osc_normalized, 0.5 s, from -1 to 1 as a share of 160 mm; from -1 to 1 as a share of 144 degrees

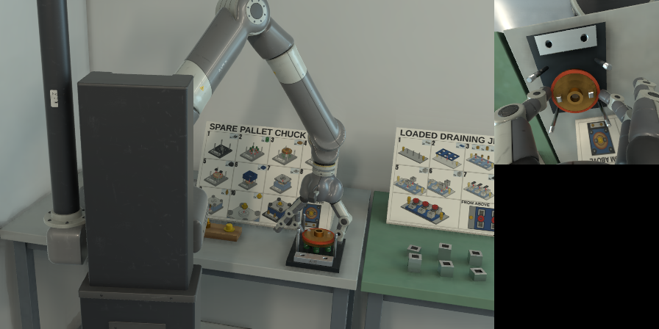R 376 -390 808, 1 1 -100, 39 92 1, 86, tips 0 -58 176, 30 106 171, 0 51 178, -30 100 173. Base. Camera -1226 -231 1575, 94 2 -34, 4 -100 3

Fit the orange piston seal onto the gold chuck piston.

[0.002, -0.002, 0.000, 0.000, 0.000, 0.000, -0.32, 0.000, -0.081, -0.003, 0.000, 0.029, -0.016, 0.000, 0.118, 0.002, 0.000, 0.043, -0.024, 0.000, 0.000, 0.000]
